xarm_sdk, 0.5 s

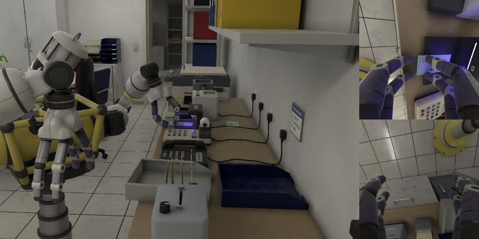R 628 -169 953, 0 0 -100, -61 79 0, 202, tips 29 -117 235, 29 116 235, -29 116 235, -29 -116 235. L 74 733 852, 25 26 -93, 65 66 36, 34, tips 29 30 234, 29 -30 235, -29 -30 235, -29 30 234. Camera 1635 -585 1442, -72 64 -27, 66 75 1
right.set_servo_cartesian([627.7, -169.1, 952.8, 180.0, 0.1, -142.4])
right.set_gripper_position(850)
right.move_thumb(29.5, -116.7, 234.6)
right.move_index(29.5, 116.4, 234.7)
right.move_middle(-29.5, 116.4, 234.7)
right.move_ring(-29.5, -116.5, 234.7)
left.set_servo_cartesian([74.5, 733.4, 852.4, 158.7, 0.0, 135.5])
left.set_gripper_position(145)
left.move_thumb(29.5, 30.1, 234.3)
left.move_index(29.5, -29.8, 234.6)
left.move_middle(-29.5, -29.8, 234.6)
left.move_ring(-29.5, 29.8, 234.5)

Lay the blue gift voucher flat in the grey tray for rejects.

right.set_servo_cartesian([628.2, -168.6, 952.4, 180.0, 0.0, -142.4])
right.move_thumb(29.5, -116.6, 234.7)
right.move_index(29.5, 116.3, 234.7)
right.move_middle(-29.5, 116.3, 234.7)
right.move_ring(-29.5, -116.3, 234.7)
left.set_servo_cartesian([93.2, 752.9, 853.9, 154.0, 0.0, 135.6])
left.set_gripper_position(148)
left.move_thumb(29.5, 30.5, 235.1)
left.move_index(29.5, -30.7, 235.0)
left.move_middle(-29.5, -30.6, 235.0)
left.move_ring(-29.5, 30.5, 235.0)
